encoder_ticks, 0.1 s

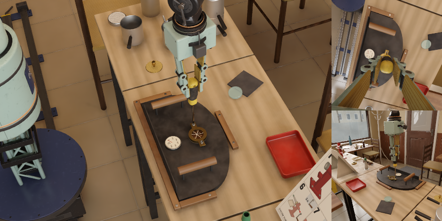R joints 39 34 103 0 43 -139, 616 -469 217, 0 0 -100, 98 17 0, 31. Torso joints 162. Camera 283 -1513 1411, 15 63 -76, 95 -30 -6
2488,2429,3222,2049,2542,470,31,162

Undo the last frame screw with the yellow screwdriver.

2488,2428,3221,2049,2545,674,20,162
